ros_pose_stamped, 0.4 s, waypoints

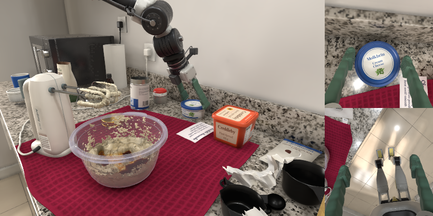R 427 43 333, 1 0 -100, 0 -100 0, 124. L 607 762 61, 39 33 -86, 65 -76 0, 97. Camera 541 8 327, -7 93 -37, 100 7 -1
right_pose: {position: {x: 0.4273, y: 0.0431, z: 0.3332}, orientation: {x: -1.000, y: 0.001, z: -0.003, w: 0.002}}
right_gripper: {position: 0.1240}
left_pose: {position: {x: 0.6065, y: 0.7622, z: 0.0607}, orientation: {x: -0.905, y: -0.332, z: -0.249, w: 0.092}}
left_gripper: {position: 0.0974}

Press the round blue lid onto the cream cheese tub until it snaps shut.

right_pose: {position: {x: 0.4303, y: 0.0458, z: 0.3322}, orientation: {x: -1.000, y: 0.001, z: -0.002, w: 0.001}}
left_pose: {position: {x: 0.6055, y: 0.7617, z: 0.0630}, orientation: {x: -0.906, y: -0.333, z: -0.249, w: 0.085}}
left_gripper: {position: 0.0877}
